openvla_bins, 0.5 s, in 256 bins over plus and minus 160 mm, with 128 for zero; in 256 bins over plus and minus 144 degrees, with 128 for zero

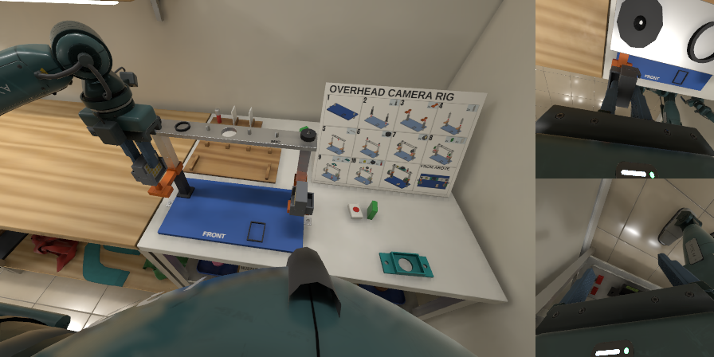R 367 612 658, 1 66 75, -84 41 -35, 110. L -257 -38 457, 0 66 75, 99 12 -10, 23. Base. Head 9 49. Camera 1328, 0 -66 -75

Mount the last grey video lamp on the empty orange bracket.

128 128 128 128 128 128 255 125 135 139 128 128 127 0 128 128 128 128 128
